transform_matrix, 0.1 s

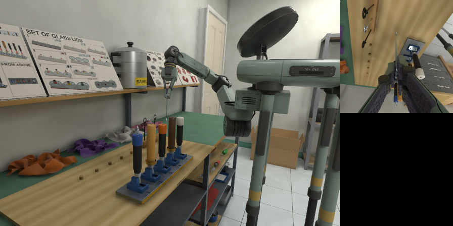R 595 26 308, -13 40 -91, -95 -31 1, 3. Base. Camera 51 986 427, 47 -86 -19, -87 -48 3
matrix: 0.274 -0.952 -0.135 0.595 -0.866 -0.305 0.397 0.026 -0.419 0.008 -0.908 0.308; gripper: 0.003
base: 0.000 0.000 0.000

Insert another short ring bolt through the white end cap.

matrix: 0.375 -0.907 -0.190 0.557 -0.823 -0.420 0.383 0.059 -0.427 0.013 -0.904 0.333; gripper: 0.000
